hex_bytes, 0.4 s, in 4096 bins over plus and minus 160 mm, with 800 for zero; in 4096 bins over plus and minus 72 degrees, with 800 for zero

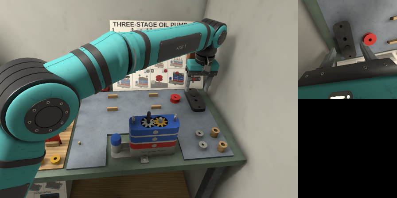R 217 442 634, 0 100 -1, -100 -1 -10, 70. Camera 512, 3 63 78, 100 -5 0

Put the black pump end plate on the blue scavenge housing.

7F07F28818097F87EC5C7
